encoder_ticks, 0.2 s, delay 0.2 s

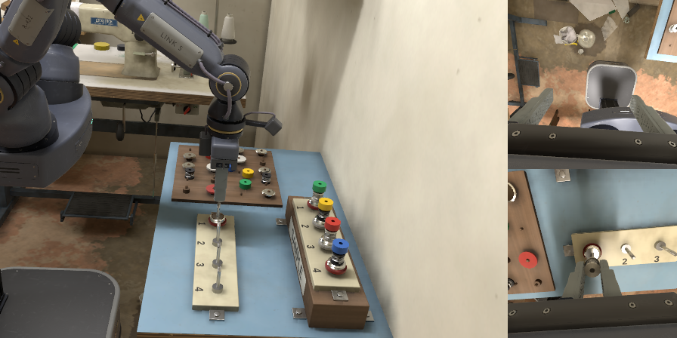R joints 18 32 0 85 -23 58 -5, 496 -383 941, 0 0 -100, -2 -100 0, 21. L joints -21 1 -4 105 -19 80 21, 356 206 1124, 0 0 -100, 0 -100 0, 110. Torso joints 530. Base. Camera 429 -1270 1451, 13 88 -46, 99 -9 11
2256,2415,2051,3020,1790,2708,1987,21,1813,2061,1999,3242,1827,2963,2284,110,530,0,0,2048

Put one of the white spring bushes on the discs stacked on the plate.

2256,2418,2050,3022,1788,2702,1988,13,1812,2061,1999,3243,1827,2963,2284,110,530,0,0,2048
